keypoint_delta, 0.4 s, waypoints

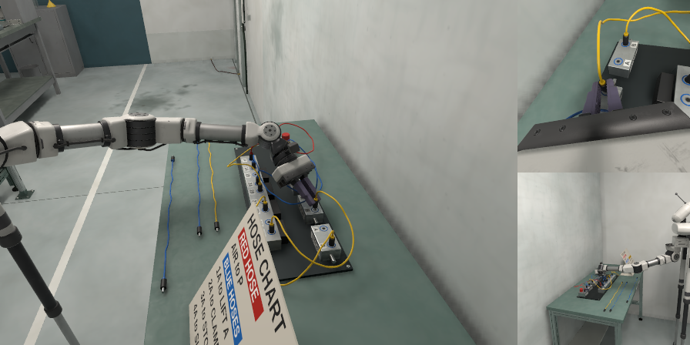R 137 574 737, 52 55 -65, -78 -1 -63, 13. Base. Camera 648, -1 55 84, 100 2 0

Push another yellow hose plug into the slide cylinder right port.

R501509500489500492507501508 B500500500
